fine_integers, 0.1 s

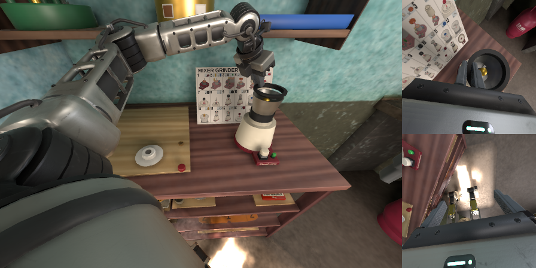R 377 -145 257, 0 0 -100, 0 -100 0, 110. L 598 219 256, 58 -17 -80, -28 -96 0, 11. Head 42 42. Camera 103 56 436, 56 50 -66, 66 -75 0
37668,-14523,25683,-31403,22,4,11000,59753,21863,25616,28681,-4132,9616,1076,7247,7251

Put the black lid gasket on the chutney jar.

37672,-14526,25686,-31402,48,3,11000,59753,21861,24716,28695,-4085,9615,2,7224,7253
